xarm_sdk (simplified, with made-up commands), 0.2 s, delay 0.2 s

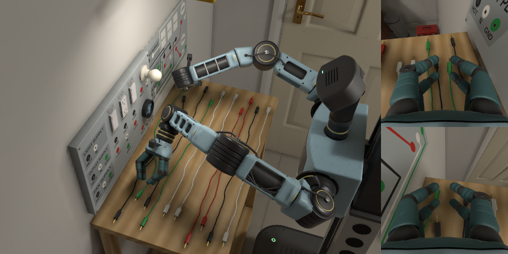R 623 -323 74, 13 -78 -61, -99 -15 -1, 19, tips 19 -18 131, 19 18 131, -19 18 131, -19 -18 131. L 585 215 74, 15 78 -61, 98 -17 2, 20, tips 19 18 131, 19 -18 131, -19 -18 131, -19 18 131. Base. Camera 174 963 1169, 23 -66 -71, -94 -33 0
right.set_servo_cartesian([623.2, -322.9, 74.0, -179.3, -52.3, -81.7])
right.set_gripper_position(148)
right.move_thumb(18.6, -17.8, 131.1)
right.move_index(18.6, 17.9, 131.3)
right.move_middle(-18.6, 17.9, 131.3)
right.move_ring(-18.6, -17.8, 131.3)
left.set_servo_cartesian([584.6, 214.9, 74.0, 178.0, -52.2, 81.5])
left.set_gripper_position(150)
left.move_thumb(18.6, 18.1, 131.4)
left.move_index(18.6, -17.8, 131.2)
left.move_middle(-18.6, -17.7, 131.2)
left.move_ring(-18.6, 17.8, 131.2)
base.move(0.0, 0.0, 0.0)

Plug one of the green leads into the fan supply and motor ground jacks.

right.set_servo_cartesian([648.3, -333.1, 55.9, -179.7, -55.7, -78.3])
right.set_gripper_position(153)
right.move_thumb(18.6, -18.5, 131.2)
right.move_index(18.6, 18.1, 131.4)
right.move_middle(-18.6, 18.1, 131.4)
right.move_ring(-18.6, -18.1, 131.4)
left.set_servo_cartesian([601.0, 224.2, 57.8, 180.5, -55.9, 77.6])
left.set_gripper_position(152)
left.move_thumb(18.6, 18.0, 131.5)
left.move_index(18.6, -18.1, 131.3)
left.move_middle(-18.6, -18.1, 131.3)
left.move_ring(-18.6, 18.1, 131.3)
base.move(-0.1, 0.2, 0.0)
